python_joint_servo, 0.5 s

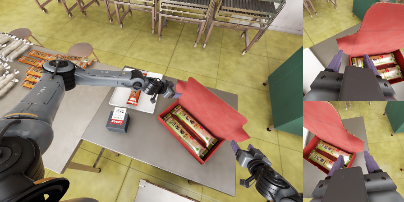R joints 79 52 -108 105 -16 -26 95, 592 -164 1027, 65 36 -67, 48 -88 0, 64. L joints 60 57 -85 95 -17 -20 83, 639 251 1016, 72 -30 -63, -39 -92 0, 64. Torso joints 551. Base. Head 43 60. Camera 209 46 1668, 37 35 -86, 68 -73 0
right.servo_j([1.372, 0.899, -1.885, 1.834, -0.279, -0.455, 1.660])
right.gripper.move(0.064)
left.servo_j([1.052, 0.988, -1.489, 1.659, -0.289, -0.353, 1.453])
left.gripper.move(0.064)
torso.move(0.551)
base.move(0.000, 0.000, 0.000)
head.move(0.750, 1.039)

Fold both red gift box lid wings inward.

right.servo_j([1.373, 0.899, -1.885, 1.835, -0.280, -0.455, 1.661])
left.servo_j([1.203, 0.974, -1.496, 1.480, -0.614, -0.012, 1.296])
